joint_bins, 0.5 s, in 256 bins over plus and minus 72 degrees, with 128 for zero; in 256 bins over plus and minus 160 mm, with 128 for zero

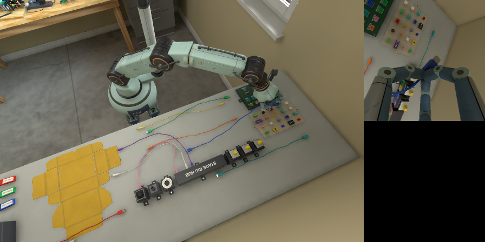R joints -49 43 45 2 52 46, 495 602 319, 29 51 -81, 95 -8 29, 0, tips 0 -8 133, 6 3 130, -7 7 134. Torso joints 282. Base. Camera 742 89 1019, -42 13 -90, 38 92 -4

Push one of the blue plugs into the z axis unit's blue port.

127 122 137 134 123 125 1 128 128 128 128 128 128 128 128 128 128 128 128 128
